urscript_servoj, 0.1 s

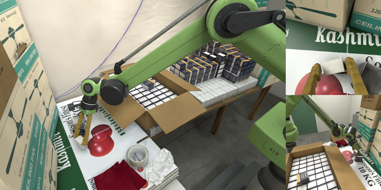R joints 48 60 130 24 77 -65, 751 -627 730, 43 11 -90, 25 -97 0, 55. Torso joints 186. Camera 823 -48 1359, -47 -65 -59, -81 58 1
servoj([0.8324, 1.0458, 2.2665, 0.4230, 1.3506, -1.1332])
rq_move(110)
set_torso([0.186])

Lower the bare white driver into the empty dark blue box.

servoj([0.8300, 1.0450, 2.2649, 0.4131, 1.3484, -1.1314])
rq_move(153)
